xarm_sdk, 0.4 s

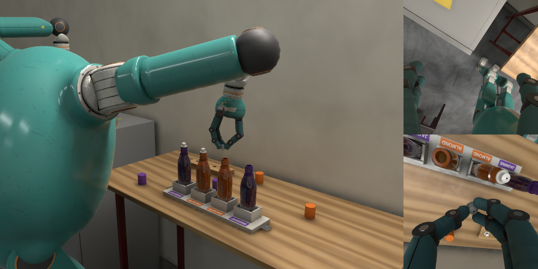R 411 -264 184, -5 15 -99, -33 93 16, 3, tips 0 -10 145, 12 12 147, -12 9 147. L 258 430 296, -1 0 -100, 49 -87 0, 126, tips 0 75 145, 12 -74 147, -12 -74 147. Base. Camera -402 -961 501, 69 67 -26, 70 -72 0
right.set_servo_cartesian([410.8, -264.0, 183.6, 170.9, 0.4, -160.3])
right.set_gripper_position(21)
right.move_thumb(0.0, -9.8, 145.1)
right.move_index(11.5, 11.5, 146.9)
right.move_middle(-11.5, 9.1, 146.6)
left.set_servo_cartesian([258.3, 429.6, 295.7, -179.8, 0.4, 29.6])
left.set_gripper_position(850)
left.move_thumb(0.0, 75.1, 145.4)
left.move_index(11.5, -74.0, 146.6)
left.move_middle(-11.5, -74.0, 146.6)
base.move(0.0, 0.0, 0.0)

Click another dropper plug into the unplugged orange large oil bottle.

right.set_servo_cartesian([367.6, -313.0, 208.9, 170.9, 0.0, -160.3])
right.set_gripper_position(0)
right.move_thumb(0.0, -8.2, 144.8)
right.move_index(11.5, 9.4, 145.9)
right.move_middle(-11.5, 8.1, 146.6)
left.set_servo_cartesian([258.3, 429.5, 295.5, -179.7, 0.4, 29.6])
base.move(-0.1, -0.1, 0.0)
